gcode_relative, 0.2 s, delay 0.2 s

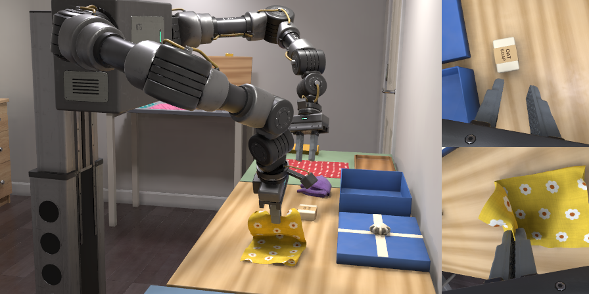R 513 -164 87, 0 43 -90, 0 -90 -43, 3. L 523 203 152, 1 -43 -90, -93 32 -16, 30. Base. Camera 757 -1477 523, -27 94 -20, 96 28 1

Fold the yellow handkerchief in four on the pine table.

T1 G91 G1 X0.4 Y-11.1 Z-23.0 A4.5 B0.0 C-0.1 S20.2
